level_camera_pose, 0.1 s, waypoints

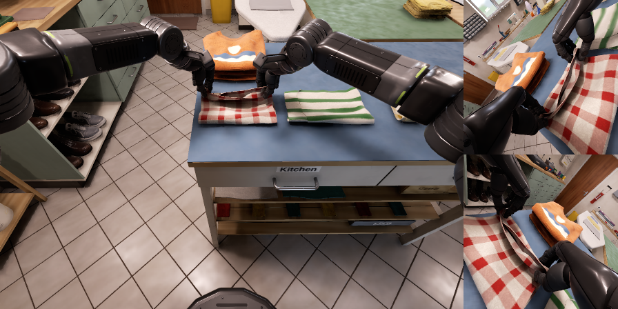R 99 408 549, -1 100 1, -41 -2 91, 0, tips 16 42 123, 21 57 125, 4 57 125, -13 52 122, -28 54 109. L -78 407 562, 1 100 1, -53 2 -85, 0, tips 15 -38 125, 21 -52 126, 4 -51 126, -13 -47 121, -28 -49 110. Base. Head 0 46. Camera 1308, 0 79 62, 100 0 0
R525602387499600501459498591000t500500500i500500500m500500500r500500500l500500500 L481602391501600501447502415000t500500500i500500500m500500500r500500500l500500500 B500500500 E500500

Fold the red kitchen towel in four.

R525605389501600496460504592001t500507497i500494498m500498499r500501500l500501500 L480605393497600496447495415001t501482493i499511496m500505497r500499500l500499500 B500500499 E499499
